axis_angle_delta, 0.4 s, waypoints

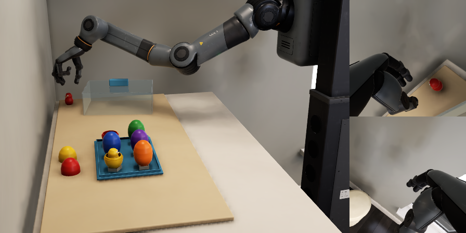R 428 -183 991, 0 0 -100, 100 0 0, 96, tips 17 -13 122, 29 106 123, 6 107 125, -18 107 121. L 360 840 939, -1 0 -100, -20 -98 0, 33, tips 16 -22 124, 26 -72 124, 6 -72 125, -13 -40 67. Base. Camera -1302 902 1386, 91 -25 -34, -27 -96 -1

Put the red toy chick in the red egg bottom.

right position: 0.0 0.0 0.0; thumb: 0.0 0.0 0.0; index: 0.0 0.0 0.0; ring: 0.0 0.0 0.0
left position: 4.3 0.6 -1.0; rotation: 0.08 -0.03 -1.00 2.2; gripper: 3.3; thumb: 0.0 0.0 0.0; index: 0.0 0.0 0.0; middle: 0.0 0.0 0.0; ring: 0.0 0.0 0.0
base: 0.0 0.0 0.0
